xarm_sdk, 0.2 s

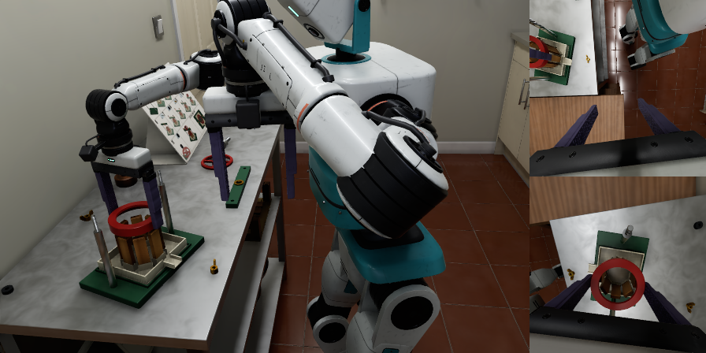R 554 18 136, -1 0 -100, 83 -55 -1, 115. L 295 266 303, 0 0 -100, -98 18 0, 94. Base. Camera 343 866 641, -9 -88 -46, -99 14 -7
right.set_servo_cartesian([554.4, 17.7, 136.0, -179.7, 0.2, 56.4])
right.set_gripper_position(766)
left.set_servo_cartesian([295.2, 265.6, 303.3, -180.0, 0.0, -100.3])
left.set_gripper_position(623)
base.move(0.0, 0.0, 0.0)

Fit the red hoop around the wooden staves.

right.set_servo_cartesian([554.4, 17.7, 136.3, -179.7, 0.1, 56.4])
right.set_gripper_position(697)
left.set_servo_cartesian([295.2, 265.5, 303.2, -180.0, 0.0, -100.3])
